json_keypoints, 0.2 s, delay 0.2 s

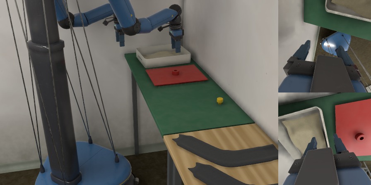R 546 -347 105, 9 -1 -100, -69 -72 -5, 58. L 463 -5 117, 0 0 -100, -67 -74 0, 94. Base. Camera -1146 -1193 744, 75 49 -44, 54 -84 -3
{"right": {"points": [535.0, -345.8, 224.2, 572.7, -318.9, 106.7, 518.4, -375.3, 102.6]}, "left": {"points": [462.2, -4.6, 236.9, 424.7, -46.8, 116.7, 501.0, 37.5, 117.1]}, "base": [0.0, 0.0, 0.000]}

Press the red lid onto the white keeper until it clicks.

{"right": {"points": [452.6, -390.0, 222.7, 485.3, -363.6, 103.6, 429.6, -418.7, 101.9]}, "left": {"points": [462.0, -3.5, 236.7, 424.1, -45.3, 116.5, 500.4, 38.9, 116.9]}, "base": [0.1, 0.1, 0.000]}
